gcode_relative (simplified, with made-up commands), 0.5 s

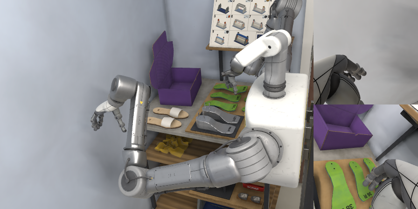R 337 -661 157, -6 -1 -100, 53 -84 -2, 67, tips 12 9 134, 25 92 136, 6 92 135, -11 93 131. L 673 35 354, 0 0 -100, -100 0 0, 104, tips 9 10 133, 25 -112 135, 6 -113 135, -11 -113 131. Base. Camera -33 951 1119, 40 -75 -52, -91 -38 -14

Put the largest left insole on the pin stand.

T1 G91 G1 X-43.7 Y-55.9 Z-44.6 A-1.1 B0.7 C-19.9 S66.5
